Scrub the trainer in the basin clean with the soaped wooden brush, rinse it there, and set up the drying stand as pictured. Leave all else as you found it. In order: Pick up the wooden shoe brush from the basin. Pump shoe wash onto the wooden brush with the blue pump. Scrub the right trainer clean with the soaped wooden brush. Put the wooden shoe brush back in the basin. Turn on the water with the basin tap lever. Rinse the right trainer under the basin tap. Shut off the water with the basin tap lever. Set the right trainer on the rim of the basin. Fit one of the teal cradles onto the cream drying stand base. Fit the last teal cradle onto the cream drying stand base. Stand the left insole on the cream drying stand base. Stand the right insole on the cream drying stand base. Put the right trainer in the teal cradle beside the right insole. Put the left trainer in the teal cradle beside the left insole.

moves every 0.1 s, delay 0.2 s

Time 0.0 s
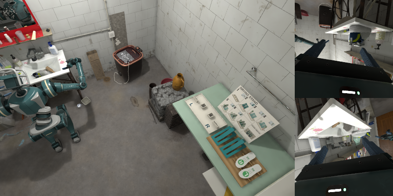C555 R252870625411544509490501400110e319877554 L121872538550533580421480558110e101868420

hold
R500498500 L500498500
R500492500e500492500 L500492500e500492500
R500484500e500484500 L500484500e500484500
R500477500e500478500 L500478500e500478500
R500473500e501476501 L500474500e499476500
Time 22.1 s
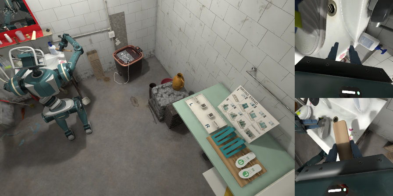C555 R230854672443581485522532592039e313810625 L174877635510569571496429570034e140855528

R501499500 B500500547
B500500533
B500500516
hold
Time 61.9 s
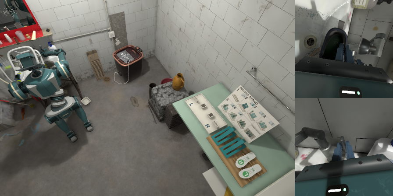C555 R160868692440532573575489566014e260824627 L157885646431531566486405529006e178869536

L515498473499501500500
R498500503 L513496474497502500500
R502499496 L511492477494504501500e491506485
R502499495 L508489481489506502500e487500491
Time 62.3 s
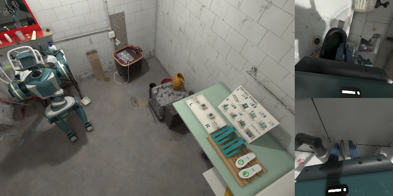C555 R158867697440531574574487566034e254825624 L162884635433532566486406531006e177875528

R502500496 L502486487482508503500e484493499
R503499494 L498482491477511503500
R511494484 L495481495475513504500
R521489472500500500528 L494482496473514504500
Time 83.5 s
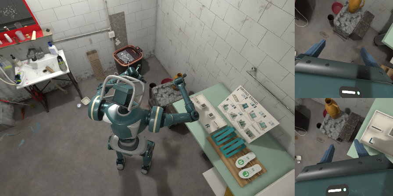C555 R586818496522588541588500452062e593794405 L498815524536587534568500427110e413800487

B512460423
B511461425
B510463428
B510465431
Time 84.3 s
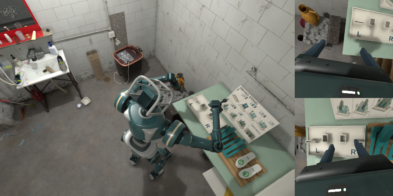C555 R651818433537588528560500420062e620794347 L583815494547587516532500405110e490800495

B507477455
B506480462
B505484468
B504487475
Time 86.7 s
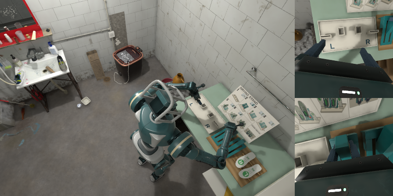C555 R682849406542588521544500410030e621805329 L615814468550587507513500401110e524800488

hold
hold
hold
hold
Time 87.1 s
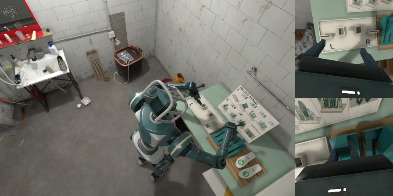C555 R682849406542588521544500410029e621805329 L615814468550587507513500401110e524800488

hold
hold
hold
hold
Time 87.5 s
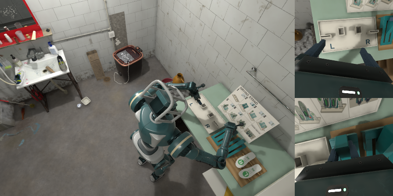C555 R682849406542588521544500410029e621805329 L615814468550587507513500401110e524800488

hold
R500497500 L498499500499502501500
R500479500 L490495497497514507500
R499458501501500500500 L482490495494526512500
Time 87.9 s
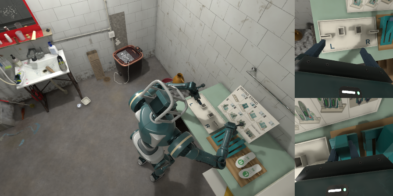C555 R682848406542588521544500410029e621805329 L615814468549587506512500401110e524800488

R492450505504501504500 L477487494491533512500
R483455510507503508500 L476486493490534508500
R469463518513506514500e504494503 L477485493489534503500
R457469526518507520500 L478484493487534497500
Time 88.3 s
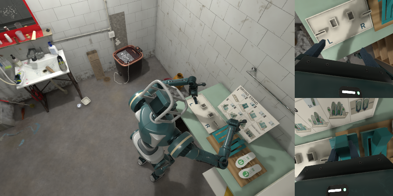C555 R679833407539589524543505410029e624801329 L608810466534592482476490403110e524796490

R451472529520508524500 L480484493486532490500
R448473531520508526500 L482485494486528483500
R447473531518507528500 L483484494486524477500
R447472530516506529500 L484483494485520474500
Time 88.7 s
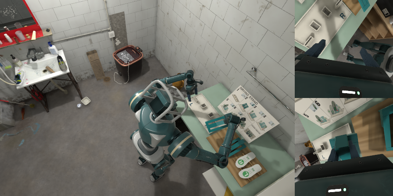C555 R662819417517589543527538411029e624801331 L599804463526584452434479428110e521795493

R447471530515505530500 L486483495486514470500
R447471530513504531500 L487483496487508467500
R447470529511502531500 L488482497488503465500
R448469529510501531500 L489482498488499465500
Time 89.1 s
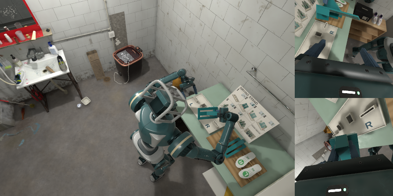C555 R636806431481575563493564423029e621808341 L592796461543554428413504451110e506808491

R448469528508500531500 L489483498490494465500
R448469527507499531500 L489482499491490466500
R449468526506498530500 L489482500492487466500
R453471524504497528500 L490483501492487469500
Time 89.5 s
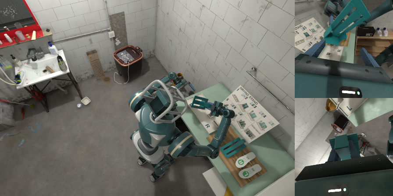C555 R614792443452552571464562430029e616813353 L587788460567515427428539443110e492824481

R470482515502497518500 L493489501495491480500
R489493506 L498496501498496492500
R500499501501500501500
R501500500
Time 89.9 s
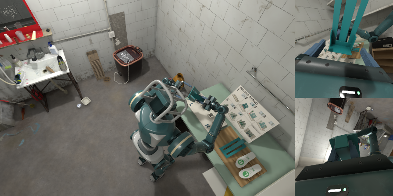C555 R601784449438535570451553431029e611816360 L583783461576489436451553431110e487833468

R500500500
hold
L502499498
L511495491
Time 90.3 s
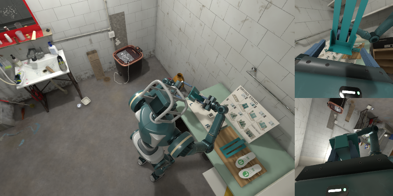C555 R601784449438534571451553431029e611816361 L584783461576488436451553431110e487833467

L521492483500501500500
L525492480
L523494481
L520496483
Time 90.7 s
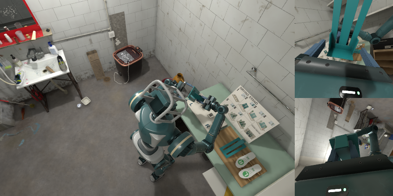C555 R601784449438535571451553431029e611816361 L590781456576488436450553432110e491833468

L517497485
L510498491
L503499497
hold
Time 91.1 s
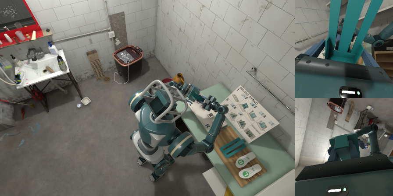C555 R601784449438535571451553431029e611816361 L598779449576488436450553432110e500832466

L500500500500500500460
L500500500500500500460
L500500500500500500460
L500500500500500500460
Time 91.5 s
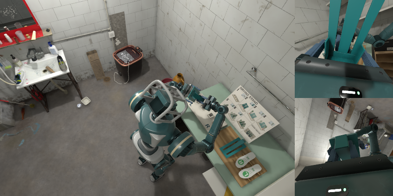C555 R601784449438535571451553431029e611816361 L598779449576488436450553431099e500832466

L500500500500500500490
L500500500500500500490
L500500500500500500490
hold
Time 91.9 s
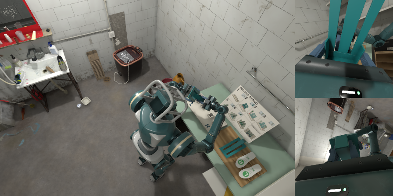C555 R601784449438535571451553431029e611816361 L598779449576488436450553432094e500832466

hold
hold
hold
hold
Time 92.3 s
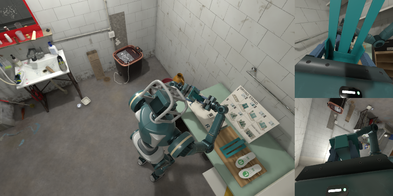C555 R601784449438535571451553431029e611816361 L598779449576488436450553432094e500832466

R500500500500500500533
hold
hold
hold
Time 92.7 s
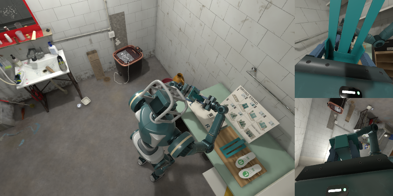C555 R601784449439535571451553431041e611816361 L598780449576488436450553432094e500832466

hold
hold
hold
hold
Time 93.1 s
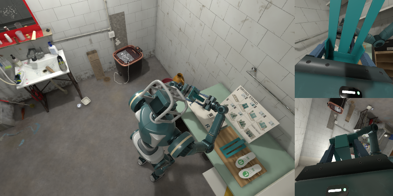C555 R601784449439535571451553431062e611816361 L598780449576488436450553432094e500832466

hold
hold
R507495491 L499500500
R520488476
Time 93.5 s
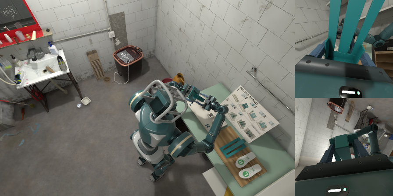C555 R601784449438535571451553431062e611816361 L598779449576488436450553432094e500832466

R530486465500500499500 L496502503500500501500
R533492463499500497500 L491505508500500503500
R532506466496499492500 L494515505499501510500
R531525470493499486500 L506530494499503521500
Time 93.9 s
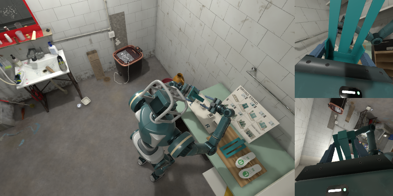C555 R612780437439536571452554431062e616813353 L596781451576490436449552432094e498832467

R531540472490499481500e510489466 L518543483500503530500e509491512
R532549473488498478500e509488462 L523548479500502534500
R533550470488497477500e506489466 L523548479500499536500
R533549468487497478500 L521548483502495536500
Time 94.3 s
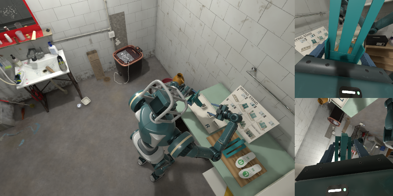C555 R625795425450559564467555423062e621808340 L602796445572518433431528433094e500828472

R535546465487496478500 L520546487503491535500
R537542463488495477500 L519542491504487533500
R540538462488495477500 L520538495505483531500
R542535461489494476500 L522534499506478528500
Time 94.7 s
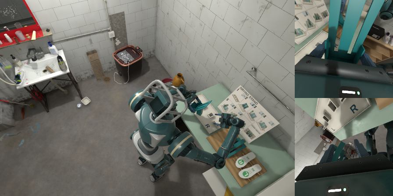C555 R640814411470582549489548413062e621805328 L611816440561554442434494425094e512823475

R546530461489493475500 L524528503507474523500
R549525461490492474500 L526521506509471517500
R551519462490491472500 L529513509510468511500
R551514462490489471500 L533505511510466504500
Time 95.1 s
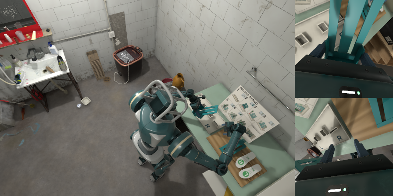C555 R660827395498594534513534407062e620801318 L621829441554579469469485406094e525818471

R552508462489488470500e494493479 L536496512510467497500
R552504463488487470500e494492479 L538487511509468490500
R540501472490489477500 L538481510509471485500
R520499486495494488500 L535480508509475482500
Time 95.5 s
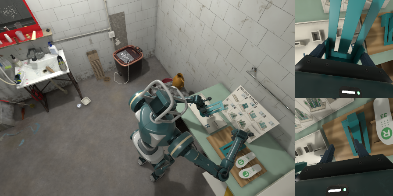C555 R679832381529593524536512408062e619798310 L634829445559581503511496401094e534814464

L528491506507481483500
L517509503504489488500
L508525501502495494500
L503535501
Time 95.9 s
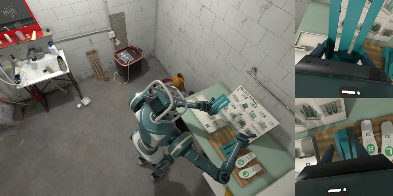C555 R687832375542588521545500410062e618796306 L647825448569563534544501410094e542812454

L501530500
L499517500
hold
hold
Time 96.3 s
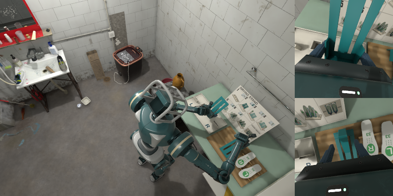C555 R687832375542588521544500410062e618796306 L648836448570562536545500411094e540816452

hold
hold
hold
R500500501
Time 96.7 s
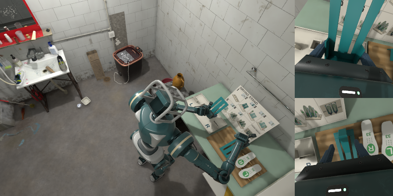C555 R687832375542588521544500410062e618796306 L648836448570562536545500411094e539816452

hold
hold
hold
R506514503 L501506500500500498500
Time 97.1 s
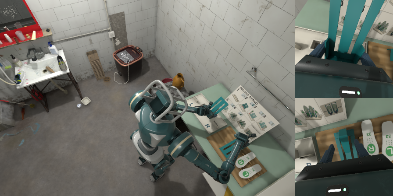C555 R687832376542588521544500410062e618796306 L648836448570562536545500411094e539816452

R512527505 L501512501499501498500
R514532506 L500516501
R513527506 L500514501
R511524505500501499500 L500513500500500499500
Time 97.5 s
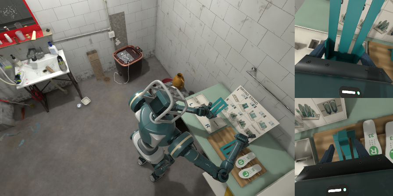C555 R691841378542589521544500410062e618800310 L648840449571561534544499410094e538817452

R509521505500501499460 L500515500
R506513503500500500460 L501515500
R503503501500500500460 L501512500
R501499500500500500460 L501507500
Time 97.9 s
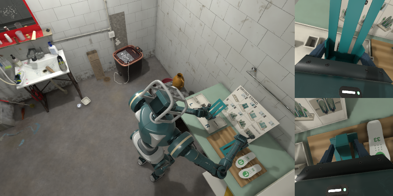C555 R694849379542588520544500410053e618803315 L648847449572561534544498410094e537819451

R500500500500500500460
R500502500500500500464
hold
hold
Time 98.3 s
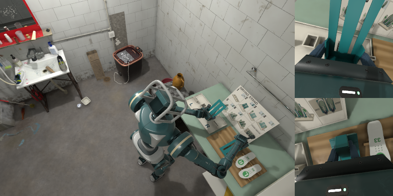C555 R694849379542588521544500410029e618803315 L648847449572560535544499410094e537819450

hold
R501502500
hold
hold
